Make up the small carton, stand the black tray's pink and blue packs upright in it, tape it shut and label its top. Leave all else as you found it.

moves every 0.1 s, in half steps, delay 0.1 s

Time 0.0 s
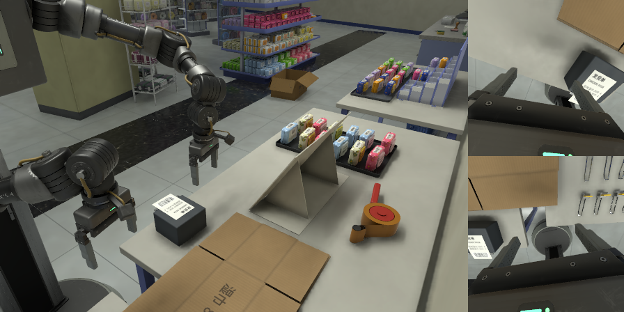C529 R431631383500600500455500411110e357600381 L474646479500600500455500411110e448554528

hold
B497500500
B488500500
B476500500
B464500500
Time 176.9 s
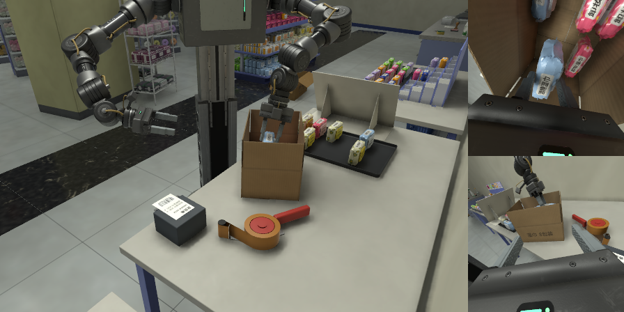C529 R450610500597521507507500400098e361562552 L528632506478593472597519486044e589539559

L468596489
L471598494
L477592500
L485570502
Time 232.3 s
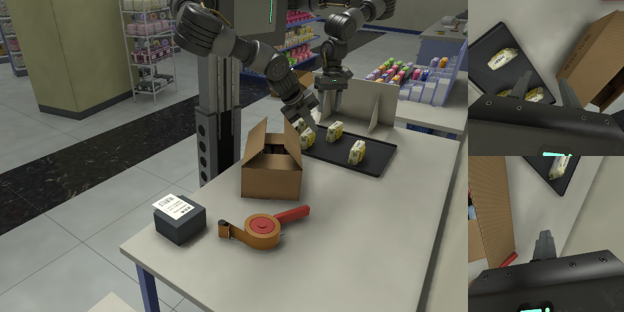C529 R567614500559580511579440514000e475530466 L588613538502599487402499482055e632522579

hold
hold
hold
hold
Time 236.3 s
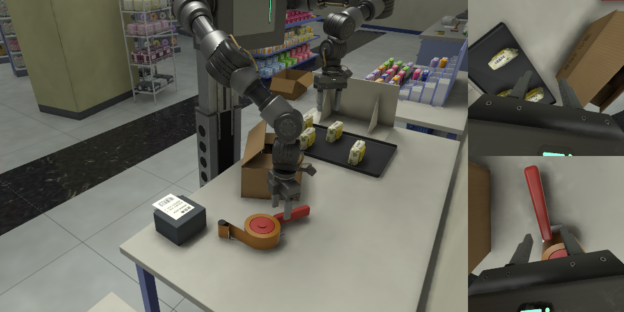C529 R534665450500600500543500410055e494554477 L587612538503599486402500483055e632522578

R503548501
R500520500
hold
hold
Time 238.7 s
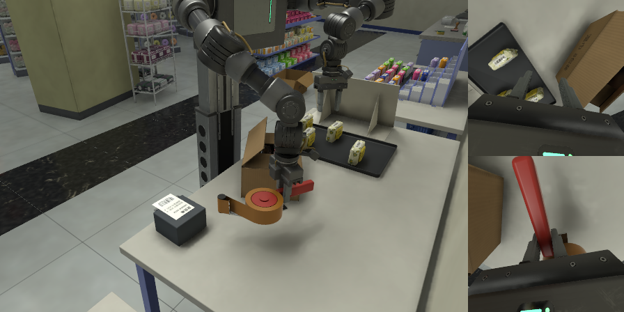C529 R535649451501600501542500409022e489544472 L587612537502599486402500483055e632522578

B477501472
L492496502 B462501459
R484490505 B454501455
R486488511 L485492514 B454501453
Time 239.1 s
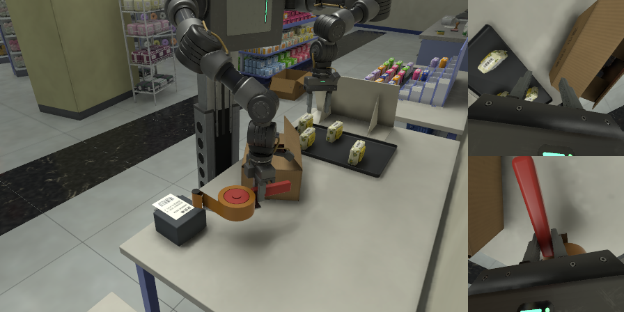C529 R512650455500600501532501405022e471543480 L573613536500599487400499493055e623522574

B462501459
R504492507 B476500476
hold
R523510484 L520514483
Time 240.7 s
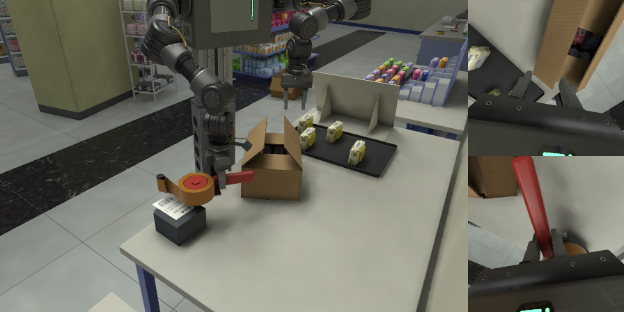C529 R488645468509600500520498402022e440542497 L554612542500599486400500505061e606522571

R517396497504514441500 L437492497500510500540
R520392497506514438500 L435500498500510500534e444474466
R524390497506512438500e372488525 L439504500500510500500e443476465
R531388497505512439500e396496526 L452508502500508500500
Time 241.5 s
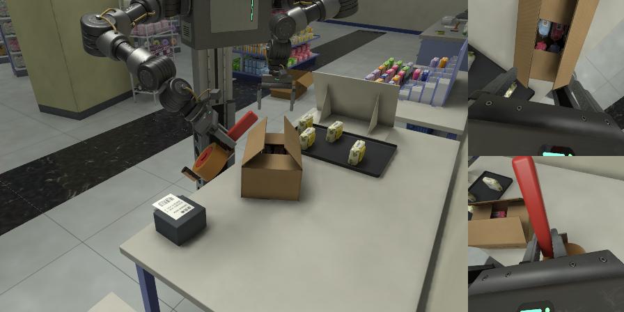C529 R501605465580560497499498400022e398541504 L537613541498599486401500514110e592520562

R586446475503514437500e521572511
R595472472503514437500e548592510
R598496475505514439500e573614516
R593518483505512443500e591622526 L503500501
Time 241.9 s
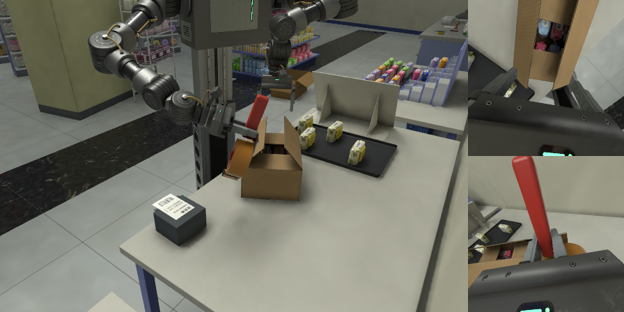C529 R517598460596526492491503400022e402552505 L537613541498599486401500514110e592520562

R581548497504510457500e597612532
R565558510502508473500e587586531
R536542513e552550520
R515520509e522520510
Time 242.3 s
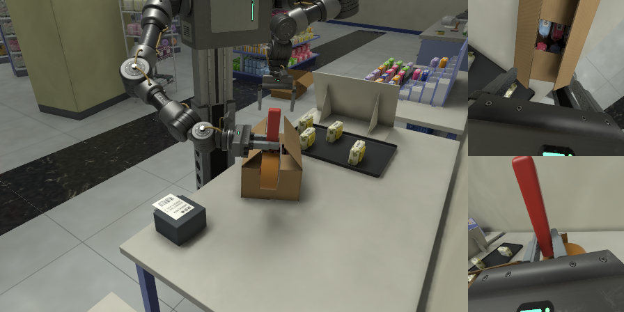C529 R531607460599501487487508401022e420573511 L538613541498599486401500514110e593520562

Re506504501
hold
R499498503
hold
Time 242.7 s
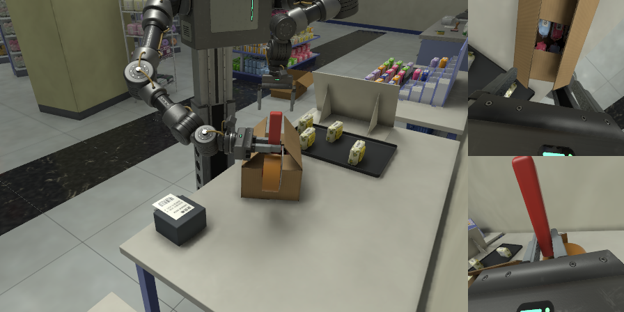C529 R532609460599500486486508401022e423576512 L537613541498599486401500514110e593520562

hold
R501496502499500498500
L499498503
L498498504
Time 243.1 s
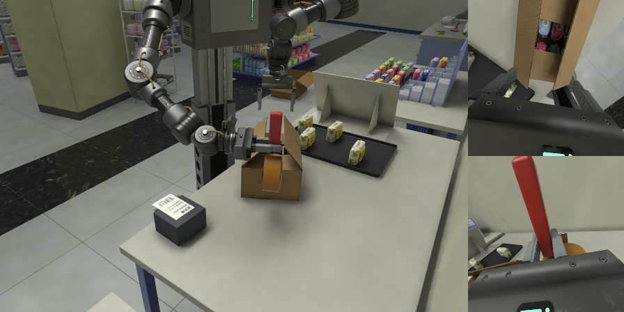C529 R532609460599500486486508401022e423576512 L538613541498599486401500514110e593520562

L499498503
hold
hold
R500500507 L500538500
R499502514 L499576498500500500487
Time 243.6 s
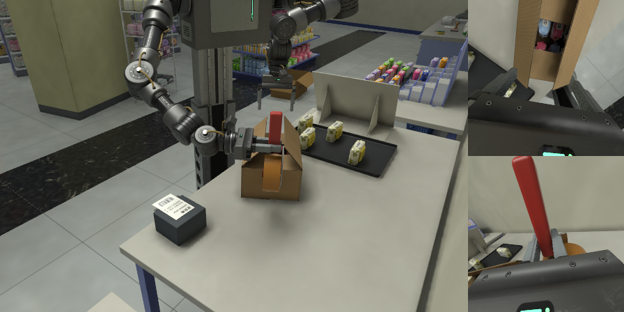C529 R532609460599500486486508401022e423576512 L537613541498599486401500514110e593520562

R500506519 L500598500
R502504518 L500588500498500501471
R501504516 L501576502e493554504
R500502519 L501560502500500500478
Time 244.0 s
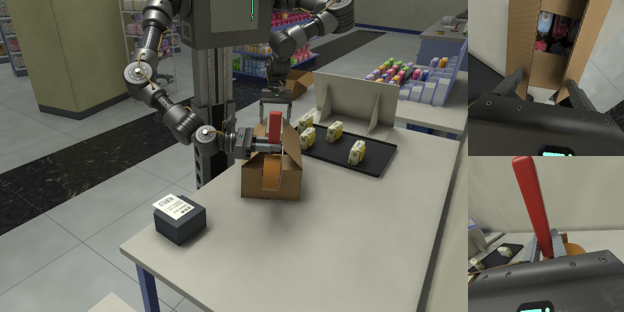C529 R532610463599500486486508401022e421577513 L537629541498599486401500514083e592534563

R500502519 L501548502
R500504519 L499538503500500500491
R503502520 L501532502
R504500521 L501528502
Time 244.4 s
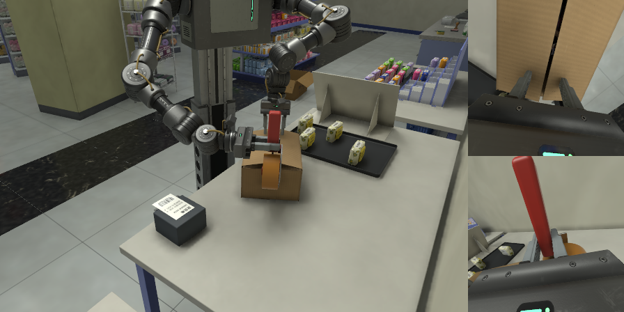C529 R532611467599500486486508401022e420578514 L537639541498599486401500514055e590540563

R504498521
R503498520502498499500
R502500515 L501506502
hold
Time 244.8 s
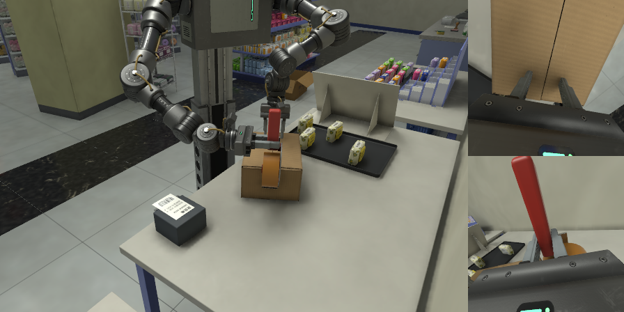C529 R532611470599499486486505401022e418578515 L537642541498599486401500514054e590543564

hold
hold
R501476506
R502452508e480474486
R502434508504500500500e473464483
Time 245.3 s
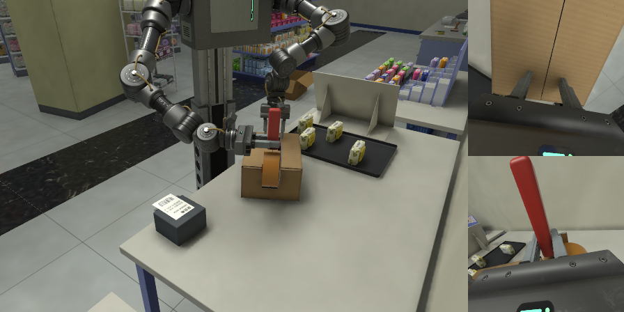C529 R533610471599500487487506401022e418578515 L537642541498599486401500514054e590543564

R503436512502500499500e476468484
R502444515499500498500
R503452517497498499500
R504464521496498500500
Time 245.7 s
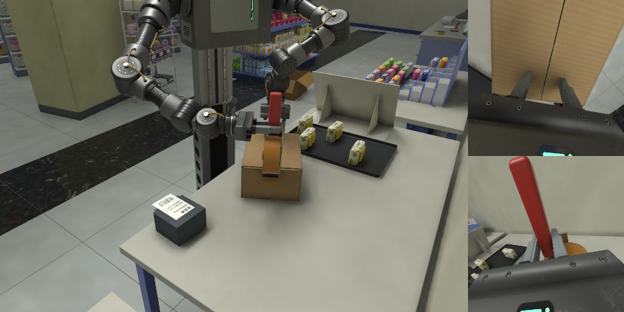C529 R533598472599499486486503401022e413572511 L537642541498599486401500514054e590543564

R505474527494500501500
R506486536492500502500
R509492549493500500500
R512500573493498500500
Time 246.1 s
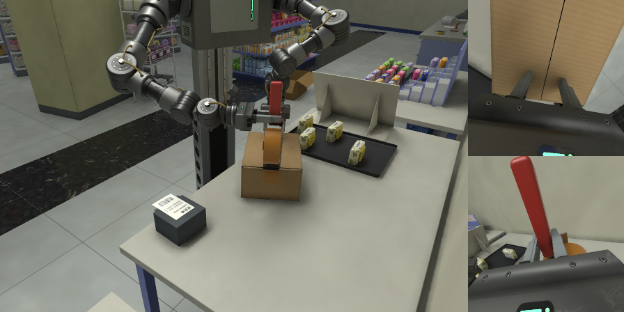C529 R533592477599500486486497401022e410569511 L537642541498599486401500514054e590543564

R512504584489500502500
R507504561
R502506527496500500500
R501506502
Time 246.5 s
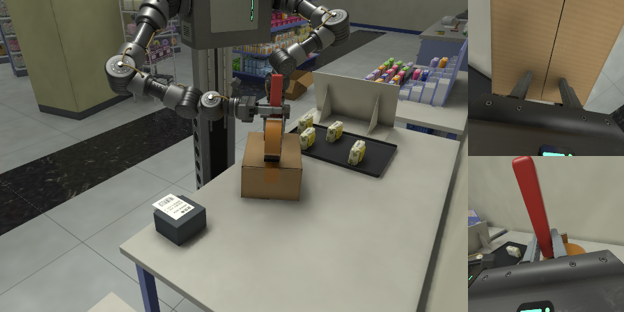C529 R535592491599500486486492401022e408572513 L537642541498599486401500514055e590543564

hold
hold
L501478502500500500460
L503458501501500502460
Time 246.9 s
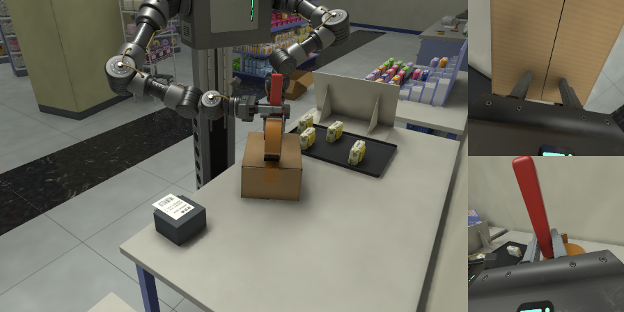C529 R535592491599500486486491401022e408572513 L537642541498599486401500514055e590543564

L515462491505500511460
R500504500 L530484484506500522500
L539496479509500530460
L541498479508500533500
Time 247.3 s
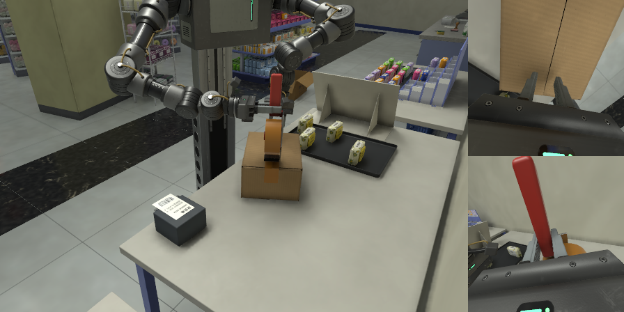C529 R535592491599499486486491401022e408572513 L540636539492599488401493514027e597539567

L540498478508500533500
L539498479507502531500e549504538
L539496479509502530500
L537500480508502528500
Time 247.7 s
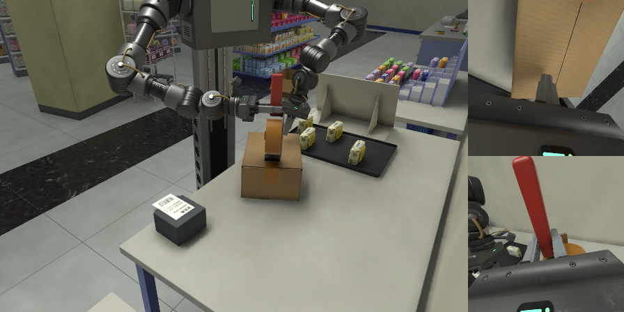C529 R536592491599499486486491401022e408572513 L548636535470595494405471513000e609541575

L527516486504500518500
L513534494
L503536501501500502500
R498504504497500499500 L500526500
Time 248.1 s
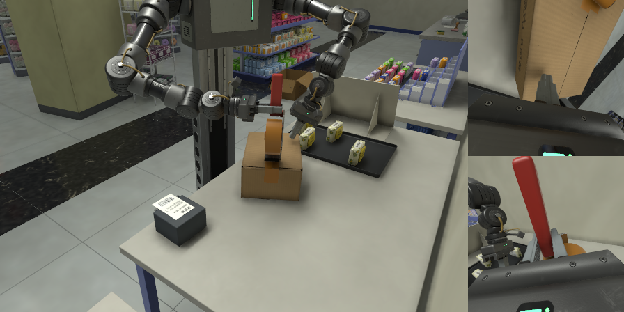C529 R536592491599499486486491401022e408572513 L554640532457590498410458513000e612545579

R504506537489500502500 L499514498
R510508578482500504500e500514512
R515510605477500505500e503524517
R515512608479500504500e508532521
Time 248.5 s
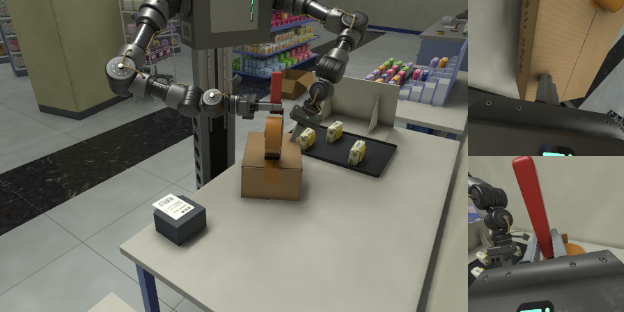C529 R537592501599499486486482403022e408575515 L554641533457590498410458512000e611546579

R517512607479498504500
R517514607479498504500
R515514605479498504500
R517516607479500504500
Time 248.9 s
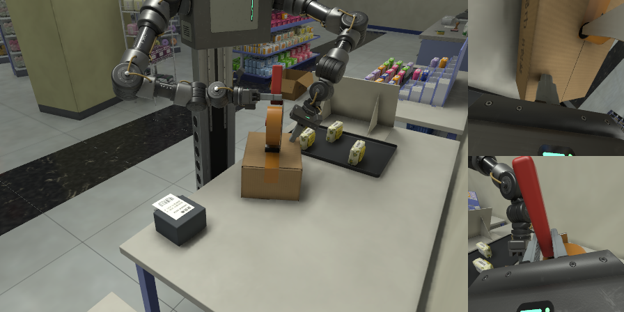C529 R539592520599499486487468406022e410580519 L554641533457590498410458512000e611546579

R517520607479500504500
R515522605479500504500e531558551
R517524607480498503500e532556556
R515524605482500504500e533558565
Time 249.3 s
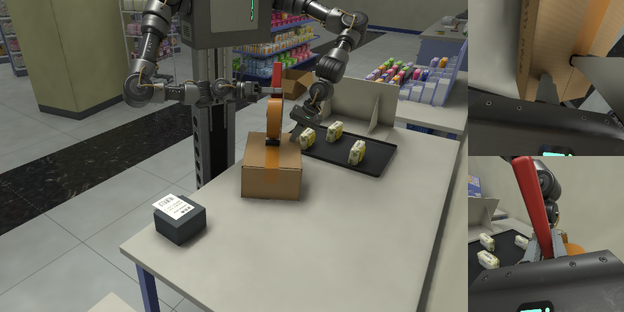C529 R542594541599499486488451414022e415591528 L554641533457590498410458512000e611546579

R517526607482500504500e533560573
R517524607482500504500e532558579
R517524607482498504500e532552583
R515522605482500504500e532548586
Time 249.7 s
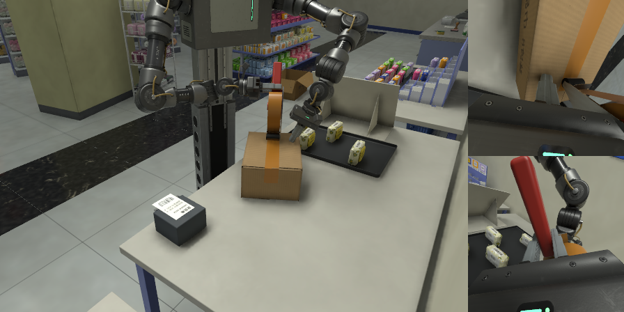C529 R545598562599499486489437423022e421603541 L554641533457590498410458512000e611546579

R515522601482500504500
R514522592483500503500
R511518575488498503500
R508516556492498502500
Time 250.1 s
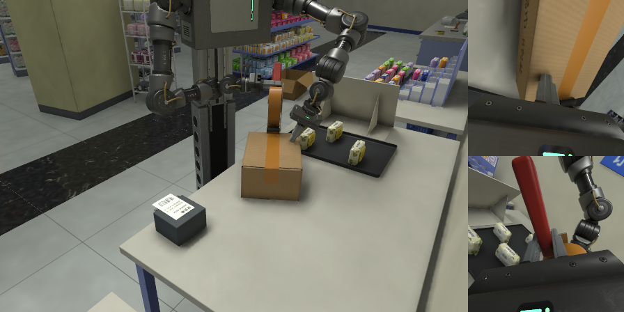C529 R548602584599499486490424435022e428612561 L554641533457590498410458512000e611546579

R505518527
R501522502
R497522483
R497524476
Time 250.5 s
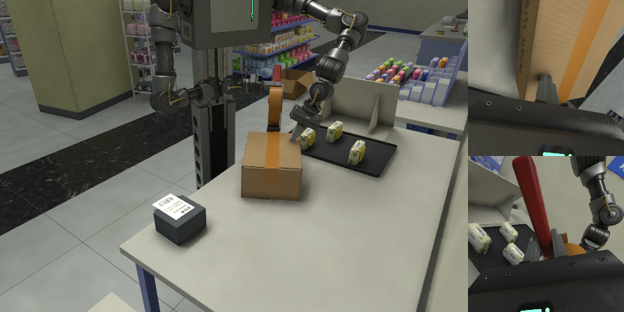C529 R549606589599500487491424436022e428613565 L554641533457590498410458512000e611546579

R497536480
R499550487e498498497
R500558493e501500502
R500554493e502502503
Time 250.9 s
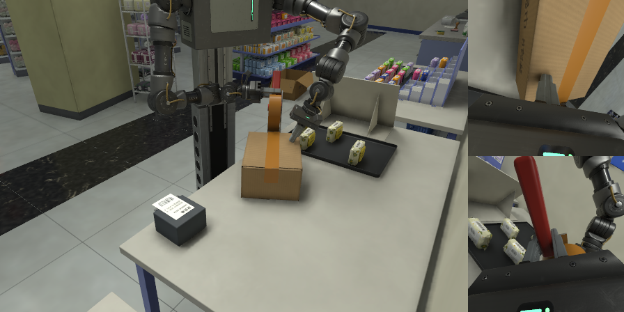C529 R548613587599500487491425434022e426612563 L554641533457590498410458512000e611546579

R498528482503502501500e498500497
R497496472513502499500e493494485
R496476463520502497500
R494472464521500496500
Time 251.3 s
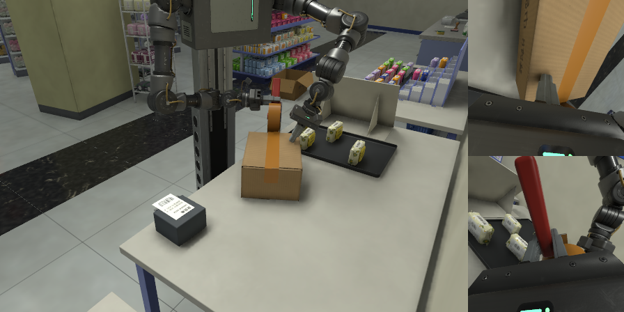C529 R548620584599500487491429430022e426612562 L554641533457590498410458512000e611546579

R496482474512500497500
R499492487502502499500
hold
R500500493
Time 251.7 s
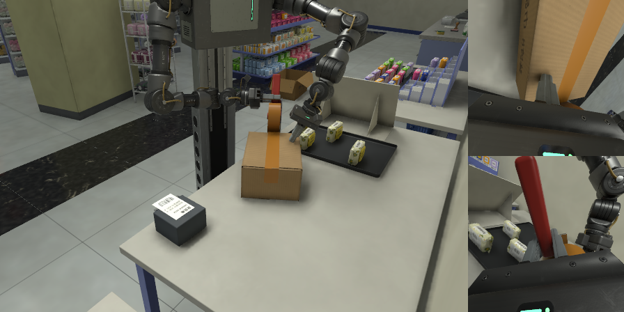C529 R547616580599500488490438422022e424611558 L554641533457590498410458512000e611546579

hold
R500496493502502499500
R501486494511502498500
R500472500520500497500 L504490500
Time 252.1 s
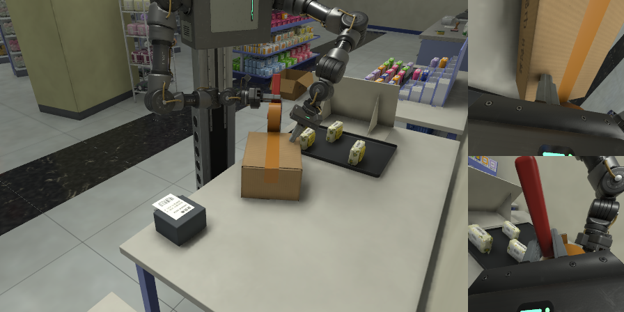C529 R548615580599500487489439421022e424611559 L554641533457590498410458512000e611546579

R502460511526500496500 L514458496
R500442512521500496500 L517436497
R502420511 L509434499
R500402504e519500493 L502456503e511466503
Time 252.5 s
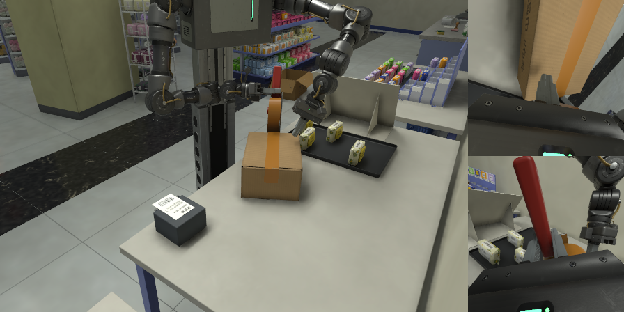C529 R548606581599500486488453413022e424611560 L556633532457590498410458512000e614542580

R500396500e527502495 L501478502
R499400498499500498500e532504502
R500400500e538506512
R501418502
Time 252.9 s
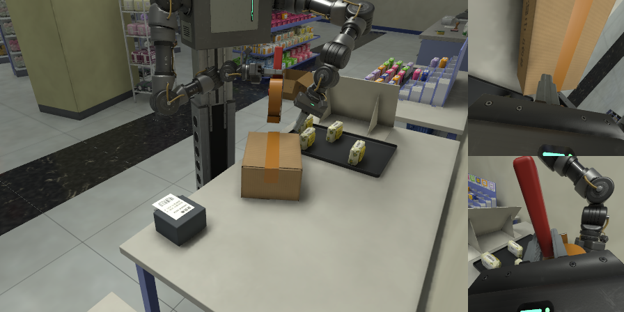C529 R548584581599500486488453413022e431612561 L556629532457590498410458512000e616537580

L498500501
R499488503
hold
hold
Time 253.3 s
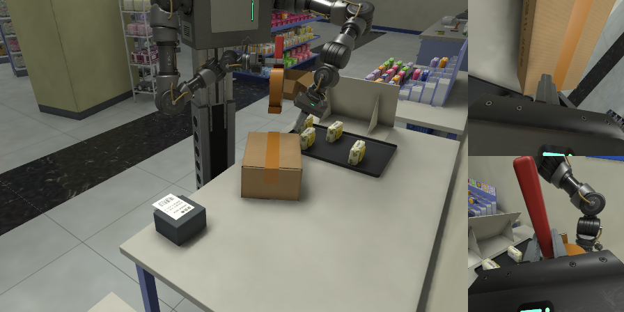C529 R548578581599500486488453413022e433613562 L556629532457590498410458512000e615537580

hold
hold
hold
hold
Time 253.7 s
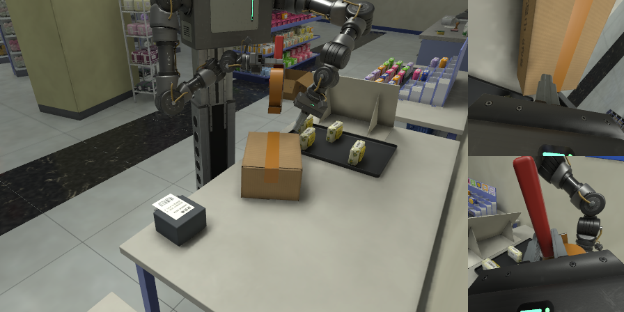C529 R548578581599500486488453413022e433613562 L556629532457590498410458512000e615537580

R498500501
hold
hold
R501498502
B501500501
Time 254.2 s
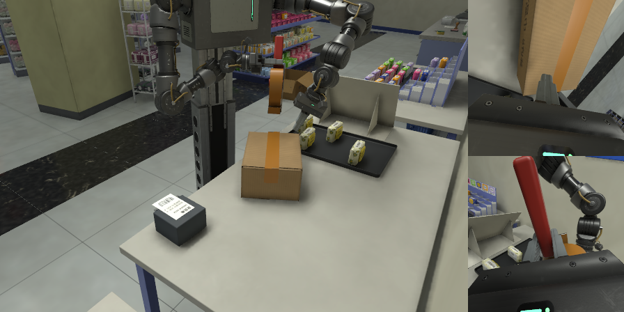C529 R548579581599500486488453413022e433613562 L556629532457590498410458512000e615537580

B509500507
B524500519
L502502496 B540501536
B550503549
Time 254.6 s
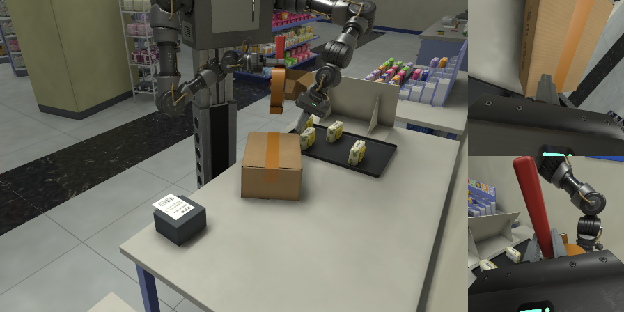C529 R552578577599499489490452413022e440613553 L562628527458591496409459510000e621537576

L512508493 B552503550
B547503544
B535503535
B518502521
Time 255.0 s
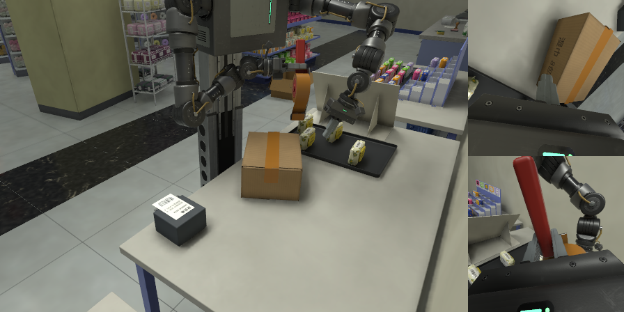C529 R570579565600500501501453412022e459613531 L586630518458590492410457499000e636537575

hold
L490494506
hold
hold
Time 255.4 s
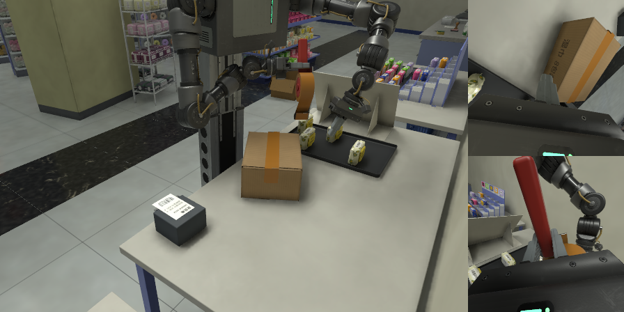C529 R570578567600499502502453412022e461613529 L586629520458591491409458498000e638537576

hold
hold
L498498501
hold
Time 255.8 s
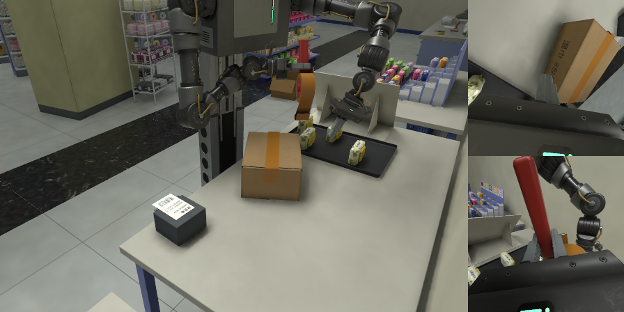C529 R571579566600500502502453412022e460613529 L586629519458590491409458498000e637537576

hold
hold
R490514452491486515500 B500500500
R475528410484472531500e470400286
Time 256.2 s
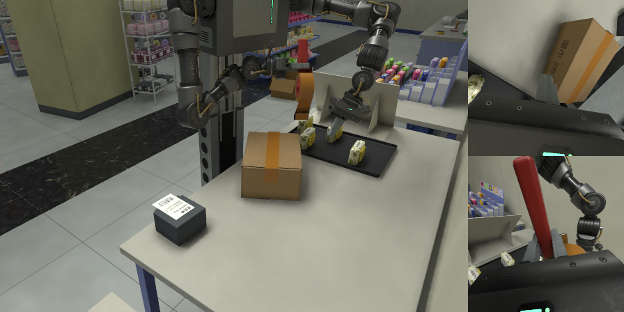C529 R570579566600500503503453412022e460613530 L586629519458590491409458498000e637537575

R467536382480470543500e468344245
R466540387480474548500e483312278
R468542391480478552500e504292312
R467546389482484555500e509298358
